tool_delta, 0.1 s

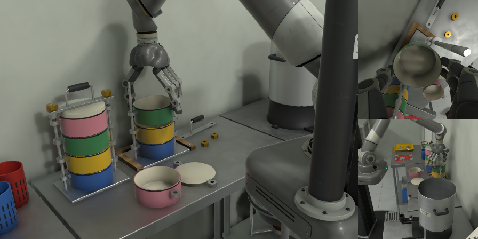R -96 385 1098, 1 100 -1, 93 -1 -36, 112, tips 0 -71 176, 30 61 178, 0 64 178, -30 94 176. Camera 559, -2 38 93, 100 4 0

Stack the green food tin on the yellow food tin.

R499500506500500500485t500522501i500486500m500480500r500501500
